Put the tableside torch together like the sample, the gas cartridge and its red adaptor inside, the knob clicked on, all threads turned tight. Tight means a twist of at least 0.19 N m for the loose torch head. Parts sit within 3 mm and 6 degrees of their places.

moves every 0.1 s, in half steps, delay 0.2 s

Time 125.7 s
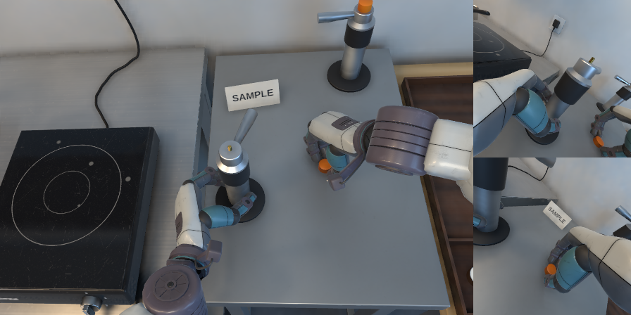C559 R528670346500600500458500591027t522533653i530581654m506579654e643607271 L485662330566550556564501423037t522471653i530415654m506414655e405605188

Rt499504500i500496500m500495500
Rt500499500i500501500m500495500
Rt500501500i500499500m499500500
Rt501513497i499492498m500497499
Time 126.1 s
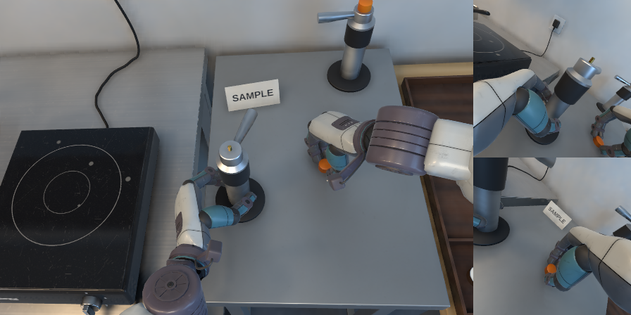C559 R528670346500600500458500591019t521536654i530578655m506574655e643607271 L485662330566550556564501423037t522471653i530415654m506414655e405605188

Rt502523493i499486496m500495497
Rt502519494i499488496
R501496498t502520494i500486495m500494497
R501476498
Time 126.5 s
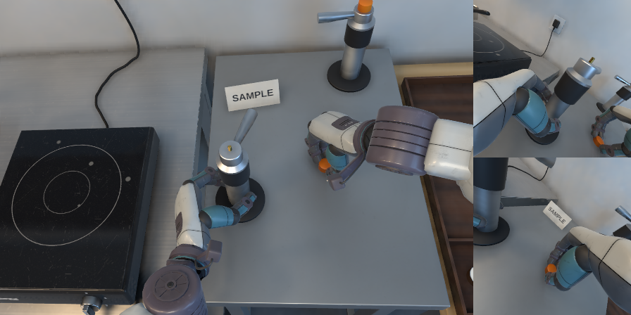C559 R528670346500600500458500591016t521538653i530577655m506573654e643607271 L485662330566550556564501423037t522471653i530415654m506414655e405605188

R500450500t502520494e500472496 Lt506471491
R498422499e496454492
R496404499
R492394497
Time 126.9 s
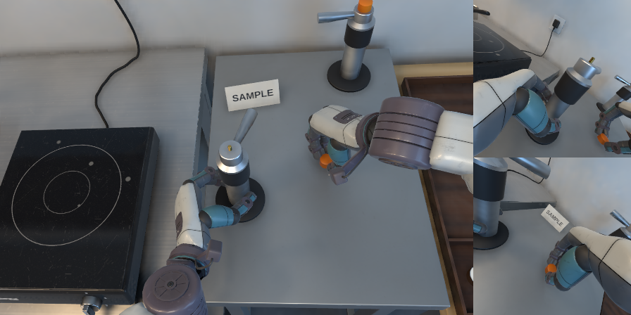C559 R528664346500600500458500591016t521538653i531576654m505572654e643604271 L485662330566550556564501423037t522471653i530415654m506414655e405605188

R491394497e482450491
R483394494e476446489
R474394490e468446488
R462400486
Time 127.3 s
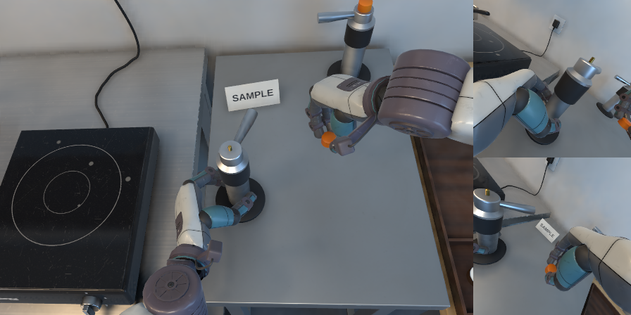C559 R527642346500600500458500591016t521538653i531576654m505572654e642594269 L485662330566550556564501423037t522471653i530416654m506414655e405605188

R453408483
R436424476
R421442471e425464489
R408468466t503521493i499485495m501494497e419472489
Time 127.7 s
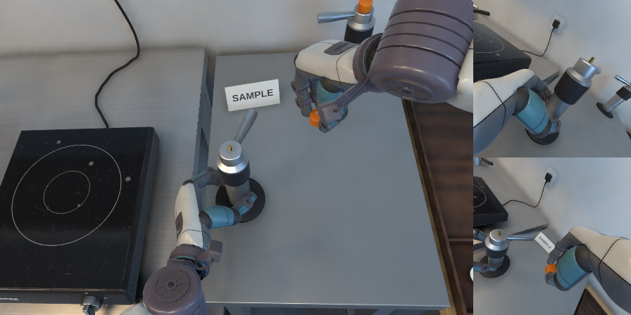C559 R518622343500600500458500591016t521539653i531576654m505572654e634585267 L486662330566550556564501423037t522471653i530416654m506414655e405605188

R402486464t503520494i499486496e416484490
R400500465e416496490
R405504467i499486495e417496489
R423504472
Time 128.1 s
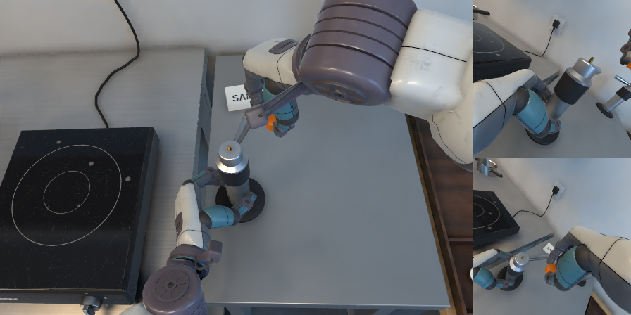C559 R499616336500600499458501591016t521539653i531577655m506572654e617579265 L485662330566550556564501423037t522471653i530416654m506414655e405605188

R446504478
R474504490
R492502497502500501500
hold
